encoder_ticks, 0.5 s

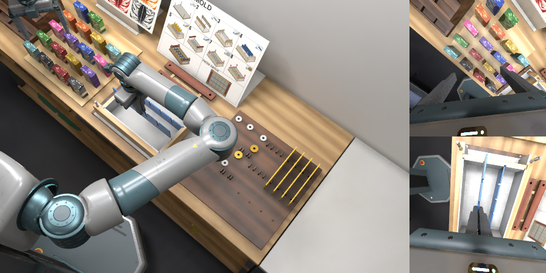R joints 84 33 -86 117 -95 93 5, 522 -118 140, 0 0 -100, 98 -20 0, 3. L joints 91 51 -82 103 -88 98 -87, 599 307 222, 0 0 -100, 64 -76 0, 128. Torso joints 760. Camera 45 -619 1379, 36 19 -91, 47 -88 0
2999,2428,1073,3378,968,3109,2104,3,3078,2626,1120,3221,1052,3168,1054,128,760

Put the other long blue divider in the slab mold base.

2984,2428,1065,3376,950,3099,2101,0,3078,2626,1120,3221,1052,3168,1054,128,760
